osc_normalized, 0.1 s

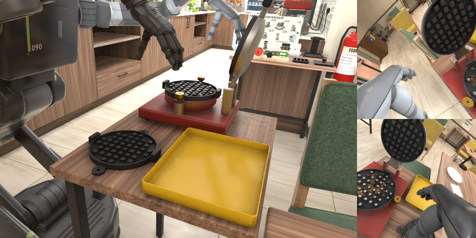R 473 24 966, -9 11 -99, 100 -1 -9, 96, tips 15 -12 123, 21 106 124, 4 106 125, -13 107 122, -28 104 102. L 571 363 988, 0 -1 -100, -100 6 0, 96, tips 15 12 123, 21 -106 124, 4 -106 125, -13 -107 122, -28 -104 102. Base. Camera 784 -612 1116, -33 85 -42, 92 38 5

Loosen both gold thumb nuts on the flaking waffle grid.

[-0.012, 0.021, 0.012, -0.036, -0.028, 0.008, -1.00, 0.000, 0.000, 0.000, 0.000, 0.000, 0.000, 0.000, 0.000, 0.000, 0.000, 0.000, 0.000, 0.000, 0.000, 0.000, 0.000, 0.000, 0.000, 0.000, 0.000, 0.000, -1.00, 0.000, 0.000, 0.000, 0.000, 0.000, 0.000, 0.000, 0.000, 0.000, 0.000, 0.000, 0.000, 0.000, 0.000, 0.000, 0.000, 0.000, 0.000]
